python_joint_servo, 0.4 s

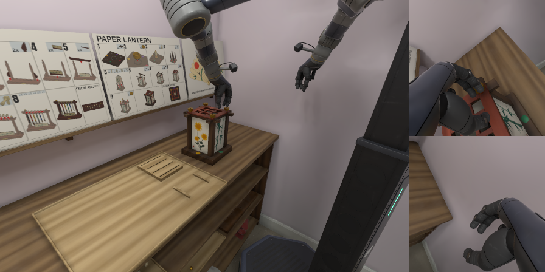R joints -97 76 139 132 -24 -33 -30, 303 -198 328, 0 0 -100, 83 -56 0, 34, tips 15 23 125, 24 71 126, 6 71 125, -10 40 67, -21 39 60. L joints 58 63 -113 86 90 -39 -47, 440 150 254, -1 1 -100, -36 93 1, 34, tips 15 -22 124, 24 -71 125, 6 -71 125, -10 -40 66, -22 -39 60. Torso joints 836. Base. Camera -256 693 498, 76 -49 -41, -53 -85 3
right.servo_j([-1.690, 1.319, 2.431, 2.296, -0.417, -0.576, -0.528])
right.gripper.move(0.034)
right.move_thumb(0.015, 0.023, 0.125)
right.move_index(0.024, 0.071, 0.126)
right.move_middle(0.006, 0.071, 0.125)
right.move_ring(-0.010, 0.040, 0.067)
right.move_little(-0.021, 0.039, 0.060)
left.servo_j([1.015, 1.100, -1.971, 1.509, 1.575, -0.681, -0.822])
left.gripper.move(0.034)
left.move_thumb(0.015, -0.022, 0.124)
left.move_index(0.024, -0.071, 0.125)
left.move_middle(0.006, -0.071, 0.125)
left.move_ring(-0.010, -0.040, 0.066)
left.move_little(-0.022, -0.039, 0.060)
torso.move(0.836)
base.move(0.000, 0.000, 0.000)

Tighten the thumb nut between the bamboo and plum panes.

right.servo_j([-1.692, 1.316, 2.434, 2.294, -0.413, -0.575, -0.527])
right.move_ring(-0.010, 0.041, 0.066)
left.servo_j([1.101, 0.878, -1.934, 1.668, 0.745, -0.721, 0.141])
left.move_thumb(0.015, -0.023, 0.124)
left.move_little(-0.021, -0.039, 0.060)
